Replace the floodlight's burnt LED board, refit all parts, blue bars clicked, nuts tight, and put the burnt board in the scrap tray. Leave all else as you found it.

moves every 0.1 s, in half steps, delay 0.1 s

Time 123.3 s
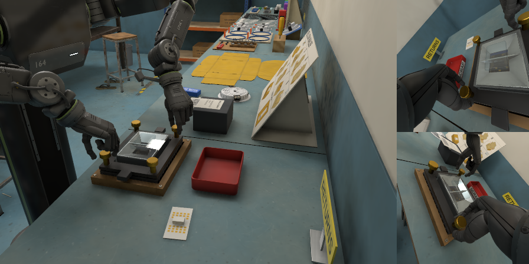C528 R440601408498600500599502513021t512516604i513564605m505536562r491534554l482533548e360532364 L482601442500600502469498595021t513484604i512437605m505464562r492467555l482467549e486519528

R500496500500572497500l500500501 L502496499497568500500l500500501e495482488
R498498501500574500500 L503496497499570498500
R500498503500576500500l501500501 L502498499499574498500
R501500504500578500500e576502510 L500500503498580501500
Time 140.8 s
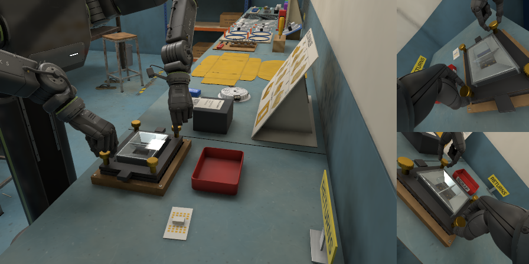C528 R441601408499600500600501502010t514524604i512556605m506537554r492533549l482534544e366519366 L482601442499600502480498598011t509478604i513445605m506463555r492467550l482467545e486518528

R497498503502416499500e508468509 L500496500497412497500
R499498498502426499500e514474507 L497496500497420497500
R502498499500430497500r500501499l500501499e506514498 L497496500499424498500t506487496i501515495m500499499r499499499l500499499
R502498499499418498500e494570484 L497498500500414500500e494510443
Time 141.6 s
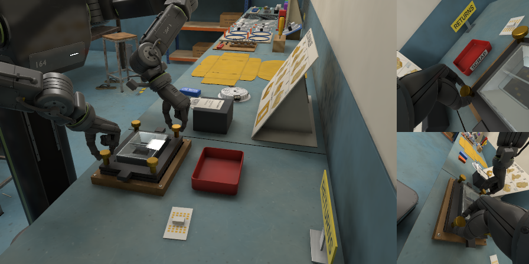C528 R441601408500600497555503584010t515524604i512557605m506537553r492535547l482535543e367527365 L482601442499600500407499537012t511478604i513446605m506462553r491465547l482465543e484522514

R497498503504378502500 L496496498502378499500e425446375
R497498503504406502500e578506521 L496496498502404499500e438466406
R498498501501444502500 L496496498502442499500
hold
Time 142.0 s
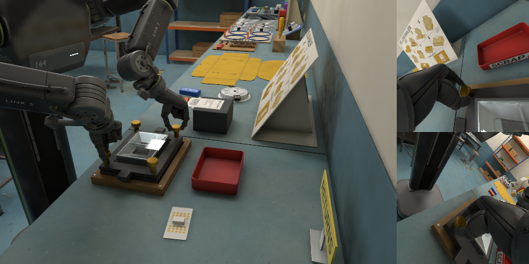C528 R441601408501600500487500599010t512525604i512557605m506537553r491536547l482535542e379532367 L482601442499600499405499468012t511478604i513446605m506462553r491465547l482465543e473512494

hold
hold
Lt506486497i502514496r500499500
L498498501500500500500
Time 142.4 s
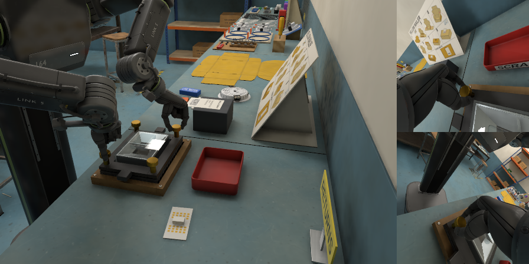C528 R441601408500600500477500597010t512524604i512557605m506537553r491536547l482535542e382531368 L482601442500600500409500458012t511478604i513446605m506462553r491465547l482465543e471511491

hold
hold
hold
R498498501500506500500t502511497i503485495 L497498497501506502500t506486496i502512496
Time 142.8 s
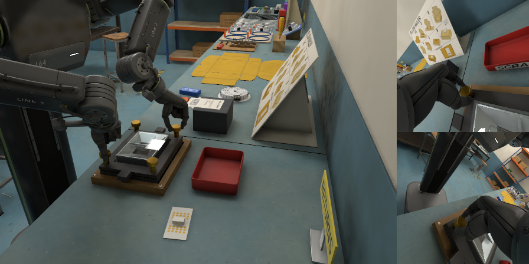C528 R441601408500600500477500597010t512524604i512557605m506537553r491536547l482535542e382531368 L483601442501600499409501458012t512479604i513446605m506462553r491464547l482465543e471511491

R498498501500518500500t501505499i501493499 L496498495501516502500t503494499i501505499
R497498500500546500500t500499500i500501500 L496498495501546502500t500501500i500499500
R497498500500578500500e443490485 L496498498501576502500i500499500
R497498500500610500500t500499500i499502500 L496498501501608502500t500502500i500499500e544502578
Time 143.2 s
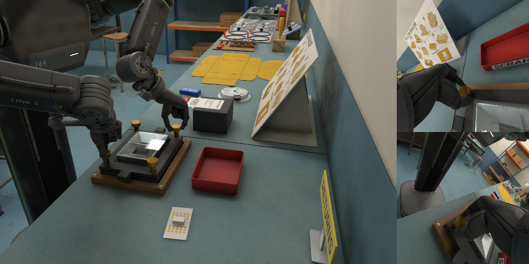C528 R441601408500600500491500600012t511523604i512559606m506537553r491536547l482535542e380531368 L483601441501600500404500472014t512480604i512444606m506462553r491464547l482465543e471510492

R498498501500628500500t500498500i500501500 L494500502500626503500t500502500i500499500e562524609
R500498503500628500500t500496500i500502500e423482489 L495500504498628501500t500504500i500497500e571550629
R501496504502620499500t501494500i501502499m500499504r500499503l500499503 L498498504498620501500i500494499m500501504r500500501l500501503e558554626
R499496506502610499500m500500505e449502495 L500498503499612498500m500500505r500502505e544550615
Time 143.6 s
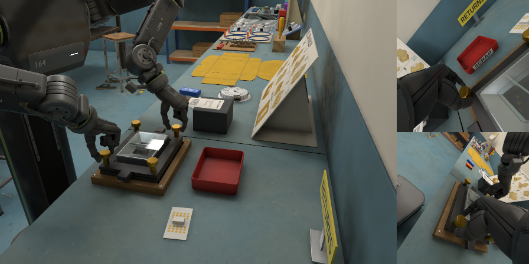C528 R441601408499600498557502582016t511521604i512562606m506537553r491536547l482535543e367527365 L482601441499600501408499540018t512483604i512441606m506462553r491464547l482465543e479511506

R498496507503606497500m500500505r500499506l501498505e458524496 L501498502499608498500i500497500m500500505r500501504l501502505e529538601
R498498507502606499500t501498500i500500501m500500505r500499503l500500503 L503500503500606500500t501500500m500500505l500500503e518528581
R501496502500600497500i500499500m500499504r500500502l500500502 L501498504498598501500m500501504r500500502l500500502e511522564
R503496500500588497500i500499500r500500502l500500501 L501498504498586501500m500501503l500500501
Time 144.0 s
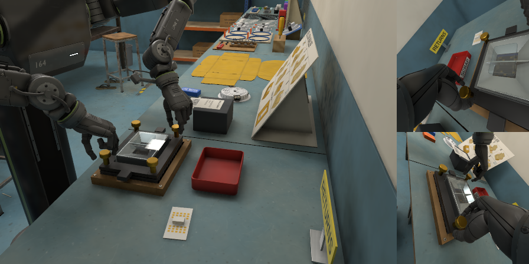C528 R440601409498600499594502534021t512517604i513564605m506537560r491534552l482534547e360529364 L482601441500600502449499586022t512484604i512437605m506463560r492465552l482466548e485518523

R503496500500576497500m500500502l500500501 L501498502497574503500r500500502l500500501
R503496500500570497500 L500498500498568501500m500500501r500500502l500500501
R500498500500568497500r500500502l501500501 L502498499497564500500e495486488
R500498500500572497500 L503496497499568498500
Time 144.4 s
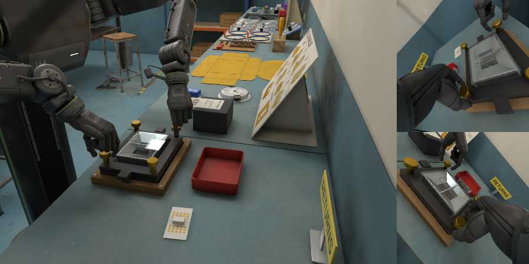C528 R440601408499600500599501485021t513516604i513562605m506536562r491534554l481534549e362535364 L482601441500600501496499600021t513484604i512437605m506464562r492466554l481466549e484514525

R500498503499576498500 L503498500499574498500r500500501l501500501
R501498504500578500500l500499501e577500511 L500498503498580501500
R502500509501588502500e622434531 L498498504498590501500
R499502506501602502500e660364564 L497498503498604501500l500501500
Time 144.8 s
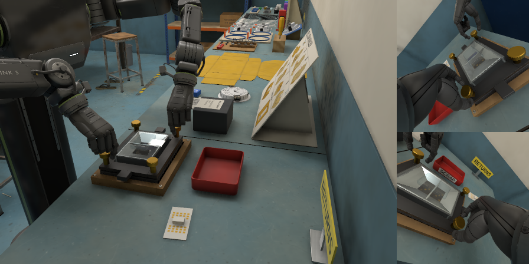C528 R441600409500600501586500449021t513516604i513562605m506537563r491534555l482533550e370537365 L482601441501600501533499595021t513484604i512437605m506464562r492466555l482466550e487525530

R499500498497612503500e674334597 L497498503498614501500e498566444
R496496493494612502500e649356610 L497500503497612503500
R498492491494594502500e604404593 L497498503497592503500
R496494495496560501500e559450558 L496498501498558501500
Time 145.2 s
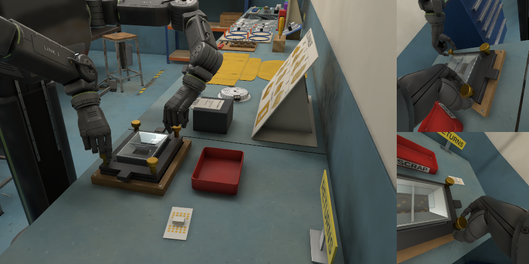C528 R441601409500600501541501409021t513516604i513562605m506537563r491534555l482533550e395515377 L483601441500600500582500558021t513484604i512437605m506464562r492466555l482467550e487537524

R496496498498530501500
hold
L497498503502502499500
R498500501
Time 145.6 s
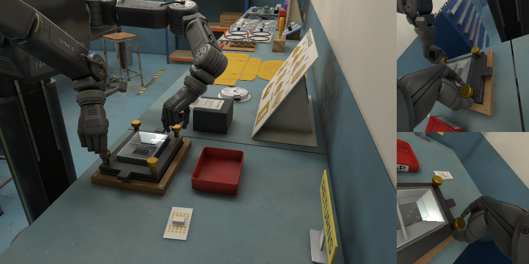C528 R441600408500600500522500403021t513516604i513562605m506537563r491534555l482533550e402509384 L482601441499600500591501542021t513484604i512437605m506464562r492466555l482467550e486539518

hold
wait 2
R498498501500496500500t500504500i500496500e501492504 L498498501499496498500t500496500i500505500
R498498501500492500500e501486507 L498498501499494498500
Rt500504500i500496500e502486509 L498498501500494500500t500496500i500505500
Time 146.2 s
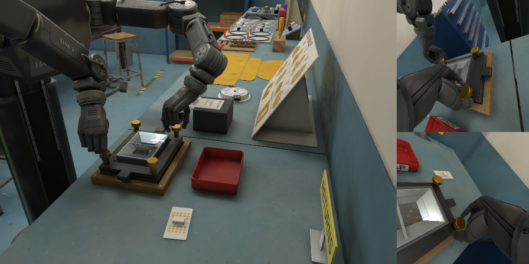C528 R441601408500600500523500403020t513517604i513562605m506537563r491534555l482533550e402509384 L482601441500600500591500542020t513483604i512438605m506464562r492466555l482467550e486539518

Rt500503500i500496500 L498500501500496500500t500496500i500505500
R498500501500496500500t500503500i500496500 L498500501500494500500i500505500
R498500501500488500500t500503500i500496500e499488506 L498500501500488500500t500497500i500501500
R498500501500460500500t500499500i500499500 L498498501500460500500i501504499
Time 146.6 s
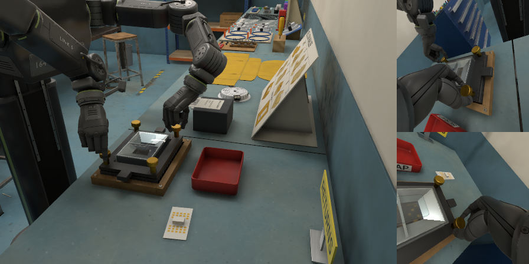C528 R441600409500600500526500403013t513521604i513557605m506537563r491534555l482533550e403507385 L482601441500600500589500545013t513479604i512443606m506464562r492466555l482467550e486539519

R498498501500426500500t500505499i501494499m500500499r500500499 L498498501500426500500t501492498i502510497m500500498r500500499l500500499
R498498501500394500500t500511498i501489497m500500497r500500497l501500498e415516435 L498498501500394500500t501487496i502515495m500500497r500500498l501500498e507458567
R497498503502376499500t500515496i502486495e376546408 L498498501499376498500t502486496i502516495
R496498501502386499500m500500497e368562410 L498498501499386498500m500500497r500500498l501499498
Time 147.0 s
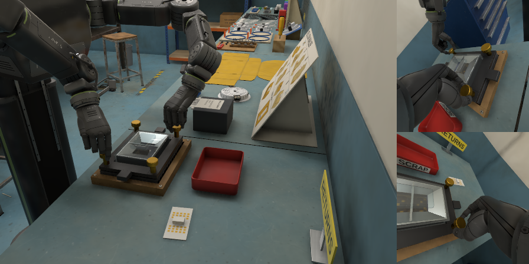C528 R441601409499600500557501418012t514522604i513556605m506537561r491534554l482533550e397505382 L482601441501600501569499573011t512477604i513444605m506464560r492466554l482467549e487536526

R496498498500406497500t500514496i503484495m500500497r500500498l501500498e384558433 L497498500497406500500r500500498l501500498
R497498500500424497500r500500498e405548454 L498498501497424503500i502514496m500500497r500500498l500500498e481402471
R500496500500432497500m500500497r500500498l501500498e421540467 L497498503498432501500r500500498l500500498e478410461
R499498498500428497500i502483495r500500498l500500498e426536473 L494500505500430503500e490464485
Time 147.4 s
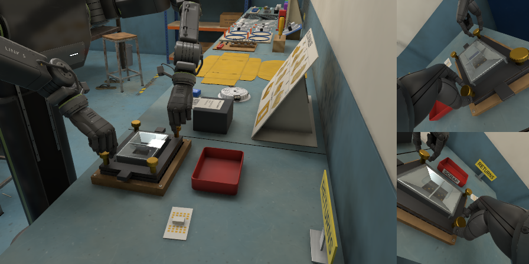C528 R441601409499600500593501464011t514523604i513556605m506537558r492534552l483533547e378514370 L482601441501600501516499599011t513478604i513446605m506463557r492466552l483467546e486520528

R497498500500418500500e435526481 L494500502501418502500m500500498r500500498l500499498e506524510
R497498500500408500500t499513496i502484495m500500498r500500498l500500498e451510491 L497498503498408501500
R498498501500408500500e480482501 L500496500496406498500t506487497m500500498r500500498
R497498500502416499500e505468509 L500496500497412497500
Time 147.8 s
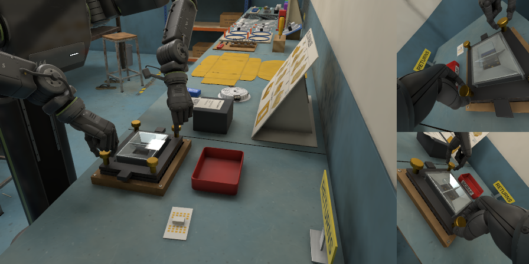C528 R441601409498600499599502516010t514524604i513557605m506537555r492534549l482533544e366518367 L482601442499600502466498594011t510477604i513444605m506463555r492466549l482466544e486520528

R499498498500424497500m500501498r500501499l500501499e514476507 L500498500499420498500
R503498497500428497500e505514496 L497498500500424500500m500499499r500499499l500499499
R503498497502418499500e493568485 L497498500500414500500e494508440
R502498499503400500500e499600483 L497500500502396499500e484486412
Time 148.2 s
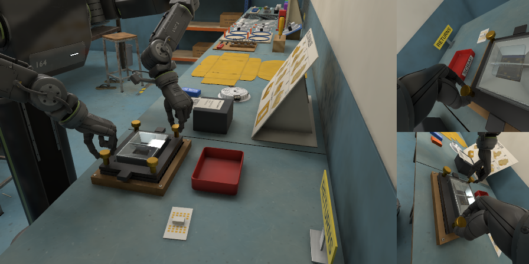C528 R441601409499600498582502557011t514523604i513557605m506538553r492535548l482534543e366518366 L482601442499600500428499569011t512477604i513445605m506463553r492465548l482466543e486524522

R497498500503382500500t498513496i503483495r500501499l500501500 L496500498502380499500e464458379
R497498500504368499500 L496500498502368499500r500499499e443434360
R498498501504366499500 L497498500502366499500e429436359
R498498501504378502500 L497498500502378499500e425446375
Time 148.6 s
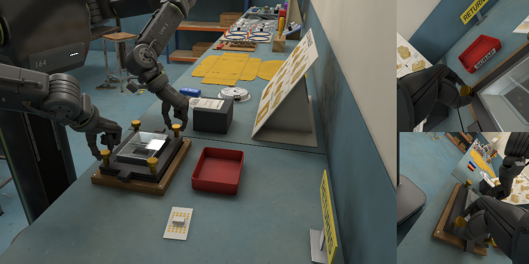C528 R441601409500600498528502596011t514524604i514557605m506538553r492535547l482535543e373530366 L482601442499600499400499509012t512477604i513445605m506462553r492465547l482465543e479515502

R498498501504406502500 L497498500502404499500e437464409
R498498501501444502500 L497498500502442499500
hold
R500498503500492500500t501510498i501485496r499501499l500501499 Lt506486496
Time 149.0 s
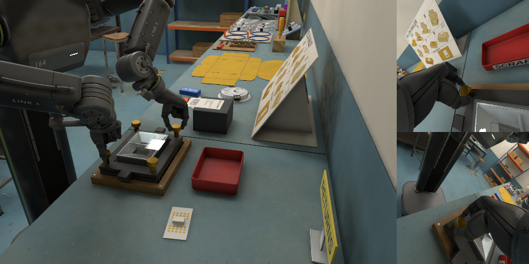C528 R441601408500600500480500598011t512524604i514557605m506538553r492536547l482535543e381532368 L482601442500600499408500461012t511477604i513445605m506462553r492464547l482465543e471511491

Rt501509498
R500498500t500505499i500490497
R500498500t501508498i501489497
Rt501509498i502488497 L498500501500500500500
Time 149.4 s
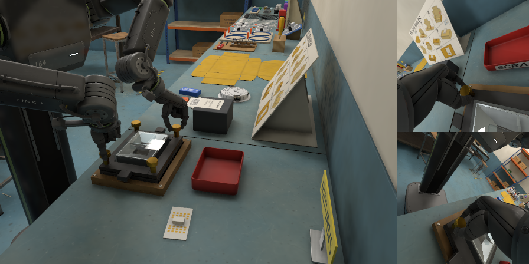C528 R441601409500600500476500597012t512523604i513556606m506538553r491536547l481536542e382532368 L482601442501600500409500458012t512477604i513445605m506462553r492464547l482465543e471510490

hold
hold
Ri501487496
Rt501508498i501488497 Lt504488496i501512496
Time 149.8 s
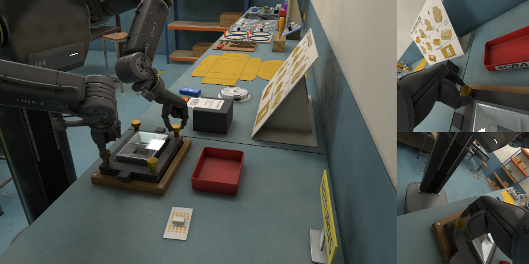C528 R441600409500600500476500597011t512523604i514557606m506538553r491536547l481536542e382532368 L482601442501600500409501458012t513478604i513445605m506462553r492464547l482465543e471510491

R500498500500504500500t500504499i500495499 L499498498501504502500t502494499i501506499
R500498500500512500500t500499500i501500500 L499498498500510503500t499500500i501500500
R500498500500538500500i500501500 L497498497500536503500t500501500i500499500
R498500501498568501500t500498500i500501500 L497500500501566502500t500501500i500498500
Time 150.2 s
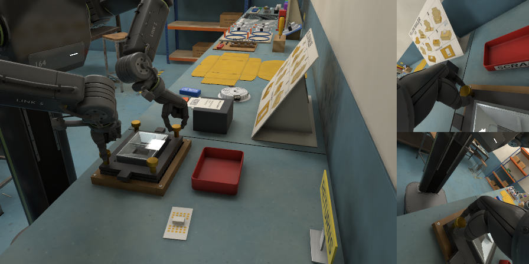C528 R441600408500600500479500598012t512523604i513558606m506538553r491536547l481536542e382532368 L482600442501600500408501460013t512479604i513444606m506463553r492464547l482465543e471510491

R498500501498600501500t500497500i500501500e428486482 L497500503501600502500t501502500i500498500e542504572
R497498503500622500500t500495500i500503500 L497498503501622502500t500504500i500496500e564530608
R500496503499628498500t500495500i500504499m500499504r500499503l500500502 L498498504500628500500t500505500i500495500m500501504r500500503l500500502e568542625
R499496506502622499500m500500505l500499503e434476493 L499498506499622498500t500503500m500501506r500501503l500501503e556546620
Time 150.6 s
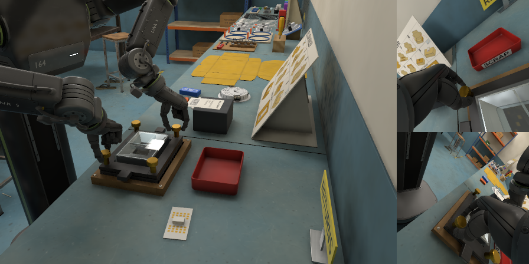C528 R440601408499600499536502593018t512519604i514562606m506538553r491536547l481536542e368529365 L482601441499600501401499517018t513482604i513440606m506463553r492464547l482465543e479512506

R499496506502612499500i499501499m500500505r500498506l501498505e449486495 L498500504497614500500m500501506r500502506l500502505e542544613
R497498505503608497500m499500505r500499503l501499503e458512496 L500498503498608501500m499500505r500500503l500501503e529536598
R497498505502606499500i499499500m499500504l501499504 L500498503498606501500m499500504r500500503l500500502e520530587
R501496504500602497500m500499504r500500502l501499503 L503498503500602500500l500500501e514524569
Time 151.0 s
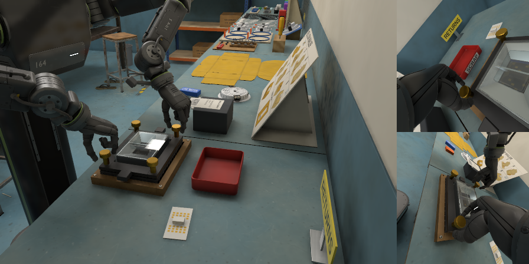C528 R440601408498600499582502558021t512516604i513563605m506537558r491534552l482534547e361527365 L482601441500600501427499569021t513484604i513437606m506464560r492466552l482467547e484517519

R504496502500590497500 L500500503498590501500r500501503l501501502
R504496499500578497500m500500501l500500501 L501500502498576501500
R503496500500570497500r500500502l500500501 L501498502498568501500
R500498500500566497500 L501498502497564500500l500500501e490468482
